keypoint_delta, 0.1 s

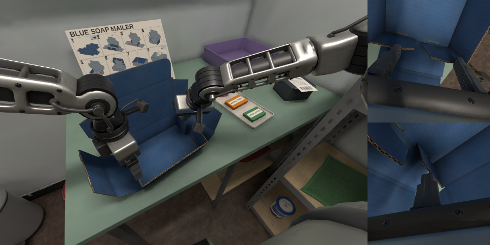R 1 373 392, -28 88 38, -94 -17 -30, 0. L -147 365 213, 1 100 0, 65 -1 -76, 91. Base. Head -20 46. Camera 451, 0 71 70, 100 0 0

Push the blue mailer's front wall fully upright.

R500509501507502500498501497 L492505511495501503501499496 B500500500 E500500
